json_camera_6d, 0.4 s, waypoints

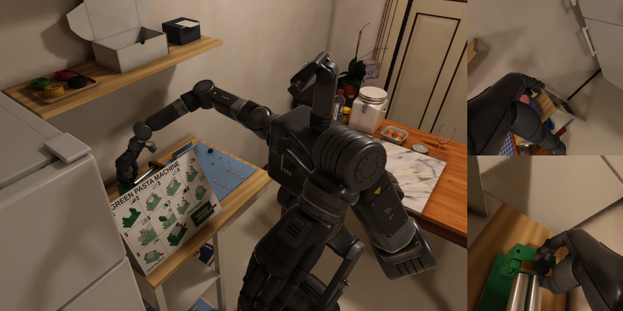R -437 104 1434, 1 79 62, -73 42 -53, 19, tips 8 28 124, 31 58 126, 12 67 125, -10 41 62, -22 41 56. L 64 192 519, 2 79 61, 77 -40 50, 96, tips 15 12 123, 21 -106 124, 4 -106 125, -13 -107 122, -28 -104 102. Base. Camera 1090, -2 -79 -61
{"right": {"position": [-0.437, 0.104, 1.434], "rotation": [0.681, 0.450, -0.578, -0.733, 0.424, -0.532], "gripper": 0.019, "thumb": [0.008, 0.028, 0.124], "index": [0.031, 0.058, 0.126], "middle": [0.012, 0.067, 0.125], "ring": [-0.010, 0.041, 0.062], "little": [-0.022, 0.041, 0.056]}, "left": {"position": [0.064, 0.192, 0.519], "rotation": [-0.634, -0.459, 0.622, 0.773, -0.397, 0.495], "gripper": 0.096, "thumb": [0.015, 0.012, 0.123], "index": [0.021, -0.106, 0.124], "middle": [0.004, -0.106, 0.125], "ring": [-0.013, -0.107, 0.122], "little": [-0.028, -0.104, 0.102]}, "base": [0.000, 0.000, 0.000]}

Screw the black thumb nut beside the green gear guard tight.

{"right": {"position": [-0.437, 0.103, 1.433], "rotation": [0.681, 0.451, -0.578, -0.733, 0.424, -0.532], "gripper": 0.002, "thumb": [0.015, 0.040, 0.122], "index": [0.025, 0.054, 0.124], "middle": [0.010, 0.058, 0.123], "ring": [-0.010, 0.041, 0.061], "little": [-0.022, 0.041, 0.056]}, "left": {"position": [0.064, 0.192, 0.519], "rotation": [-0.635, -0.463, 0.619, 0.773, -0.396, 0.496], "gripper": 0.096, "thumb": [0.015, 0.012, 0.123], "index": [0.021, -0.106, 0.124], "middle": [0.004, -0.106, 0.125], "ring": [-0.013, -0.107, 0.122], "little": [-0.028, -0.104, 0.102]}, "base": [0.000, 0.000, 0.000]}
